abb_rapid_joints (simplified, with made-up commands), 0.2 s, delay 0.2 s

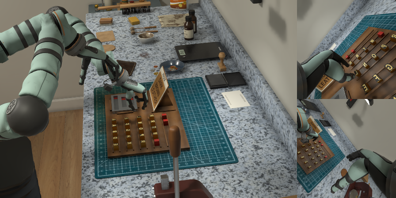R joints 115 83 -60 120 134 -115 103, 420 -207 326, 0 0 -100, 100 0 0, 81, tips 13 -10 103, 18 89 104, 3 90 105. L joints 111 40 -100 93 86 -65 97, 573 18 75, 0 0 -100, -99 17 0, 13, tips 12 -21 105, 13 -57 105, 5 -37 62. Torso joints 237. Base. Camera 260 -1457 952, 20 85 -49, 96 -27 -6
T_ROB_R: MoveAbsJ [114.8,83.5,-59.7,120.1,133.8,-115.1,102.8], v10, fine, tool0;
T_ROB_R: g_MoveTo 80.6;
T_ROB_R: Set_thumb [12.6,-10.3,103.3];
T_ROB_R: Set_index [17.8,89.0,104.3];
T_ROB_R: Set_middle [3.4,89.6,105.3];
T_ROB_L: MoveAbsJ [110.8,40.1,-99.8,93.2,86.5,-65.0,96.7], v10, fine, tool0;
T_ROB_L: g_MoveTo 13.4;
T_ROB_L: Set_thumb [12.5,-21.1,104.6];
T_ROB_L: Set_index [12.8,-57.4,105.2];
T_ROB_L: Set_middle [5.3,-36.7,62.2];
Set_torso [237.4];
Set_base [0.0,0.0,0.0];

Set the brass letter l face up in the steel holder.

T_ROB_R: MoveAbsJ [114.7,83.5,-59.7,120.2,133.7,-114.9,102.8], v10, fine, tool0;
T_ROB_L: MoveAbsJ [109.4,39.4,-100.7,93.1,84.1,-63.9,97.9], v30, fine, tool0;
T_ROB_L: g_MoveTo 14.3;
T_ROB_L: Set_thumb [12.4,-20.3,104.8];
T_ROB_L: Set_index [12.6,-58.3,105.3];
T_ROB_L: Set_middle [4.4,-36.6,62.3];
